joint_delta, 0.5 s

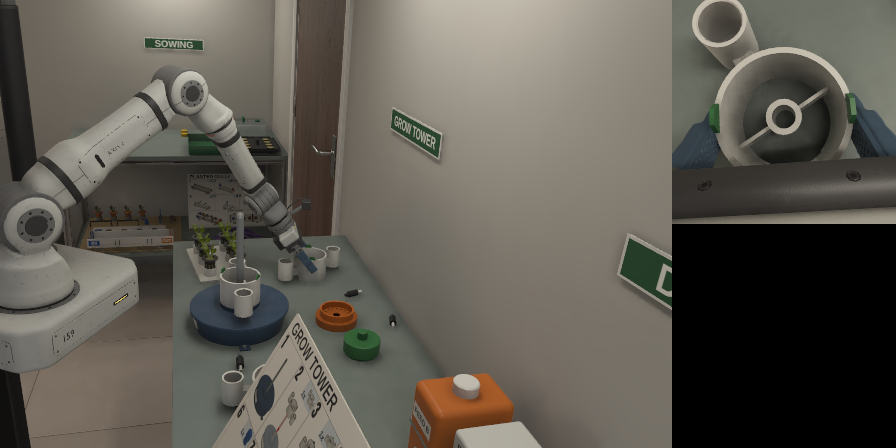R joints -64 53 94 -84 22 -65, 433 575 842, 54 26 -80, 44 -90 0, 87. Torso joints 527. Base. Camera 899 -809 1509, -26 90 -36, 95 30 6

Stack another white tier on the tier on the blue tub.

R497425542589532442490
